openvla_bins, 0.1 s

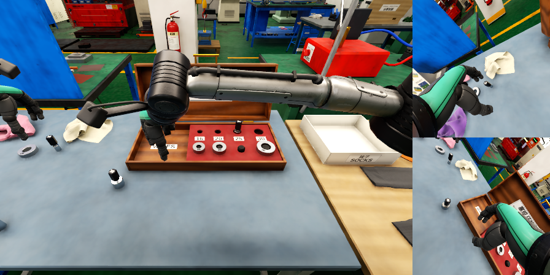R -112 23 428, 1 76 65, -51 -56 65, 46, tips 15 17 124, 23 77 125, 6 78 126, -10 40 66, -21 39 60. L -471 -34 485, 0 76 65, 30 62 -72, 74, tips 15 -2 124, 24 -91 125, 6 -91 126, -10 -40 66, -21 -39 59. Base. Head 0 33. Camera 448, 0 -75 -66

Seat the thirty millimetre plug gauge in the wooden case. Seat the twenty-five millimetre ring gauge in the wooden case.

117 129 128 127 125 126 122 128 128 128 128 128 128 128 128 128 128 128 128 128 128 128 114 128 130 127 125 125 197 128 128 128 128 128 128 128 128 128 128 128 128 128 128 128 128 128 128 128 128
